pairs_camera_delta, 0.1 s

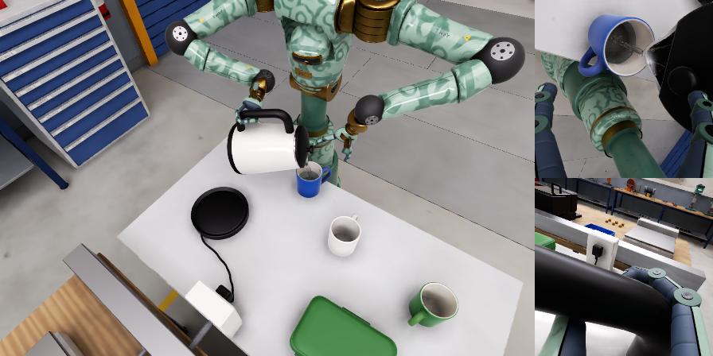R -61 -144 795, -29 80 -53, -94 -35 -1, 0, tips 0 4 90, 0 7 94. L 174 -72 831, -34 48 81, -90 -41 -14, 83, tips 0 50 96, 0 -50 97. Camera 823, -7 -60 -79

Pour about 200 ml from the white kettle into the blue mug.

R: position x=-7 y=+4 z=+8 rotation rx=-0.4 ry=+4.1 rz=-3.0 thumb thumb_x=+0 thumb_y=+20 thumb_z=-21 index index_x=+0 index_y=-38 index_z=-45 | L: position x=+0 y=+0 z=+0 grip=-1 thumb thumb_x=+0 thumb_y=+1 thumb_z=+0 index index_x=+0 index_y=+0 index_z=+0
